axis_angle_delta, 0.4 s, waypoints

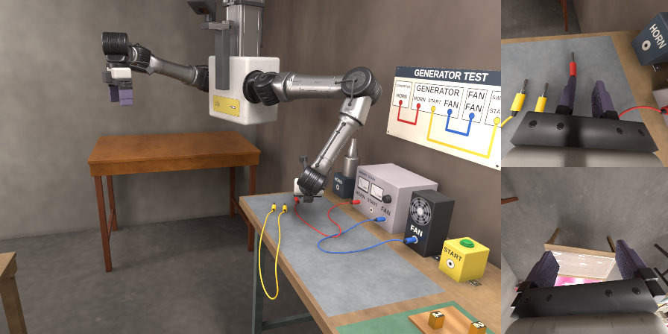R 564 94 379, 0 0 -100, 0 100 0, 94. L 60 479 63, -54 -62 -58, -76 65 1, 28. Base. Camera 922 1263 527, -58 -75 -31, -79 61 2

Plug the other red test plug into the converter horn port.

right position: 0.0 0.0 0.0
left position: 1.2 -1.1 -0.6; rotation: -0.03 -0.02 1.00 6.4
base: 0.0 0.0 0.0
